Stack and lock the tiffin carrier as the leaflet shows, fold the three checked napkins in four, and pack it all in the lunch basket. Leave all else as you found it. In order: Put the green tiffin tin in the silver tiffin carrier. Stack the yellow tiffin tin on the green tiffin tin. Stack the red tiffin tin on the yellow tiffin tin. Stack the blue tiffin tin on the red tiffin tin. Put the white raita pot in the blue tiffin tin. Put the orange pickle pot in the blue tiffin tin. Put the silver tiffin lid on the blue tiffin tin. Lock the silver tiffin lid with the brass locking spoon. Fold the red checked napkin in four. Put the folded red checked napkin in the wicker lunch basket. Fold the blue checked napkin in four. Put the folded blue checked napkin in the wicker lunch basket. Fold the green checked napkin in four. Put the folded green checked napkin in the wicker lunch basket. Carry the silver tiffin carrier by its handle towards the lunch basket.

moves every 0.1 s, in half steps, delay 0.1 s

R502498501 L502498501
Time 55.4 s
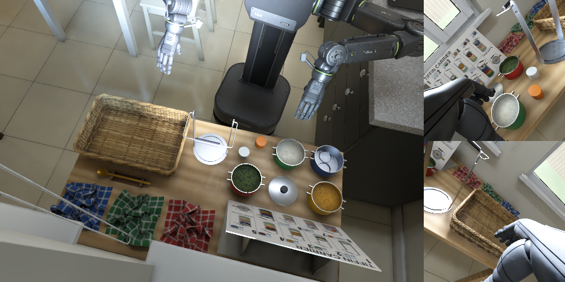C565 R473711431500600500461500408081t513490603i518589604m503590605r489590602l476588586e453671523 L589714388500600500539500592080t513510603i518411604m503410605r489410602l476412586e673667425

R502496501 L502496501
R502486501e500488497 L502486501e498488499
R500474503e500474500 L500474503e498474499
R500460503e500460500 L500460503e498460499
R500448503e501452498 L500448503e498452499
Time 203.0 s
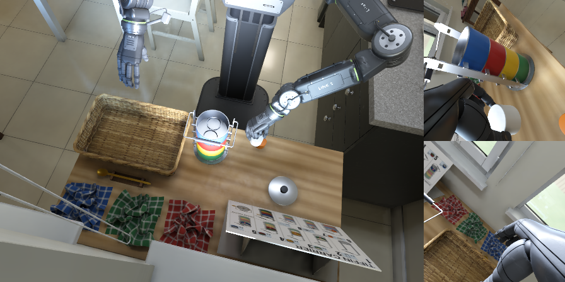C565 R455667384500600500478500402081t513490603i518589604m503590605r489590602l476588586e419627471 L549726362512594467599491511025t512487604i512437605m505462552r492465547l482465543e627642391

L494386508500526500500e527446518
L485386508500530500500
L481386507500530500500
L475388508500532500500
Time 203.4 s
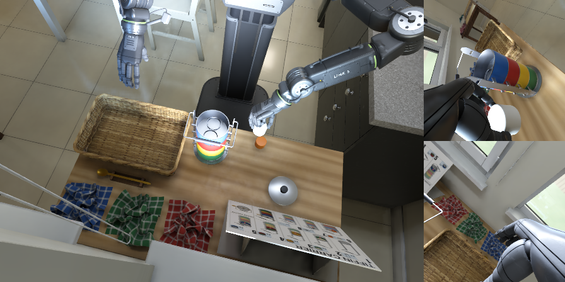C565 R455667384500600500478500402081t513490603i518589604m503590605r489590602l476588586e419627471 L548706363507593465600491496025t512487604i512437605m505462552r492465547l482465543e632632394

L466392506502530501500
L446412505502524501500
L426434501502516501500
L409462499e420480471
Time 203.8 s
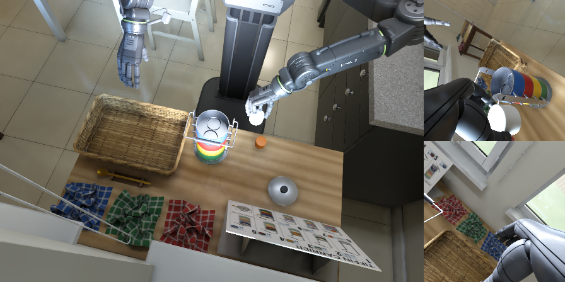C565 R455667384500600500478500402081t513490603i518589604m503590605r489590602l476588586e419627471 L541689364501594465598491480025t512487604i512437605m505462552r492465547l482465543e631624395

L402482498500504500500e408486469
L399494499e403490473
L400500497
L412514499
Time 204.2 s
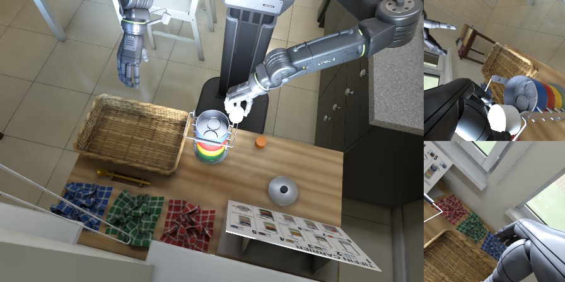C565 R455668384500600500478500402081t513490603i518589604m503590605r489590602l476588586e419627471 L524686363501594465597491477025t512487604i512437605m505462552r492465547l482465543e616621390

L426528498
L449540496
L468550494
L483554496e472528492
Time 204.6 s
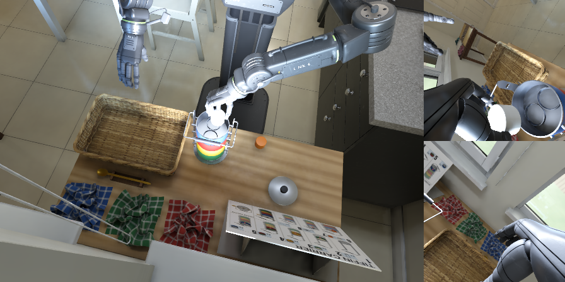C565 R455668384500600500478500402081t513490603i518589604m503590605r489590602l476588586e419627471 L510692362501594465597491477025t512487604i512437605m505462552r492465547l482465543e601625387

L487554497e474526494
L491546498
L493536499
L497522500
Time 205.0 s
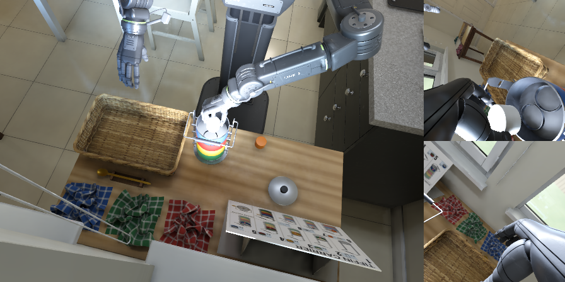C565 R455668384500600500478500402081t513490603i518589604m503590605r489590602l476588586e419627471 L508700361500594465597491477025t512487604i512437605m505462552r492465547l482465543e598628386

hold
hold
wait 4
L504498501t500481496r499499500
hold
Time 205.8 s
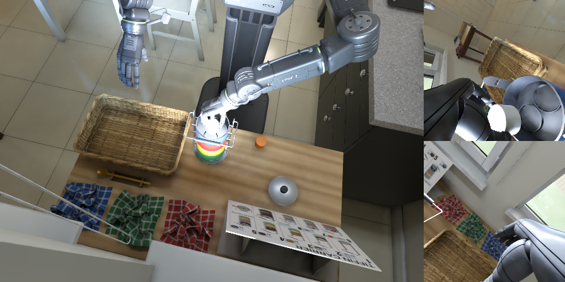C565 R455668384500600500478500402081t513490603i518589604m503590605r489590602l476588586e419627471 L508702361500594465597491477025t512487604i512437605m505462552r492465547l482465543e597630386

hold
L503498503
hold
hold
L502504504
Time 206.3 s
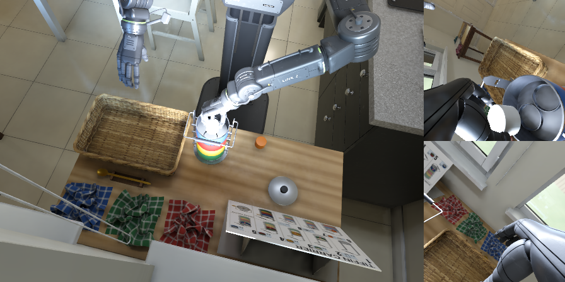C565 R455668384500600500478500402081t513490603i518589604m503590605r489590602l476588586e419627471 L508702361500594465597491477025t511487604i512437605m505462552r491464547l482465543e597630386

L502510504
L499520504
L499528504
L499534504
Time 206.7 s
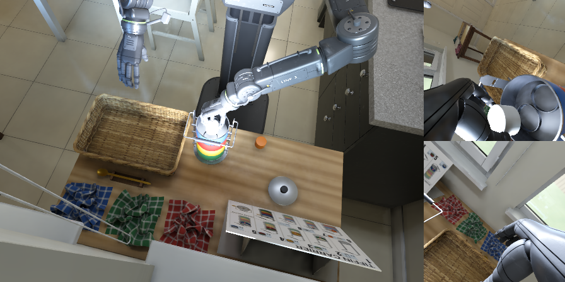C565 R455668384500600500478500402081t513490603i518589604m503590605r489590602l476588586e419627471 L508704361500594465597491477025t511487604i512437605m505462552r491464547l482465543e596631386

L500536503
L502536504t503481497
L502536504e490516499
L503530503
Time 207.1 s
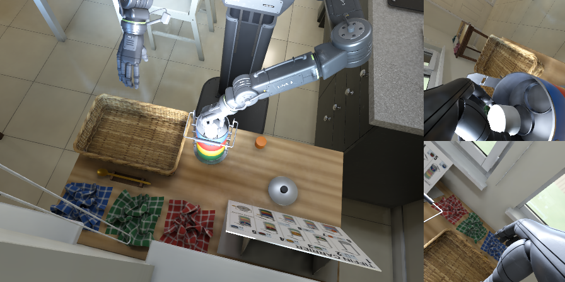C565 R455668384500600500478500402081t513490603i518589604m503590605r489590602l476588586e419627471 L507711361500594465597491477025t512487604i512437605m505462552r491464547l482465543e595634385

L503524503
L503514503
hold
hold
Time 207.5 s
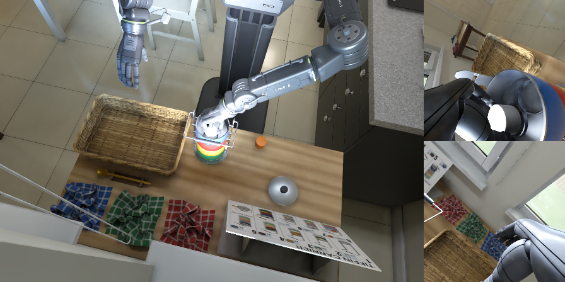C565 R455668384500600500478500402081t513490603i518589604m503590605r489590602l476588586e419627471 L507715361500594465597491477025t512487604i512437605m505462552r491464547l482465543e593636385

hold
L503500503
L503504503
L503508503
L503510503
L502510501
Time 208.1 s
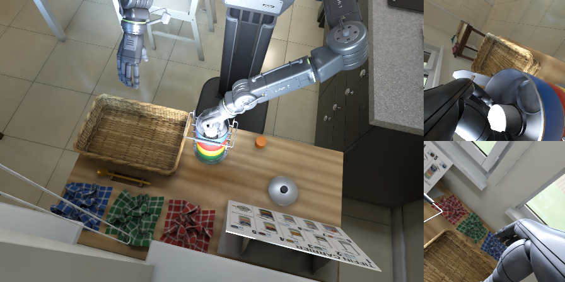C565 R455668384500600500478500402081t513490603i518589604m503590605r489590602l476588586e419627471 L507716361500594465597491477025t512487604i512437605m505462552r491464547l482465543e593637385

L503512503
L502512504
L503508503
hold
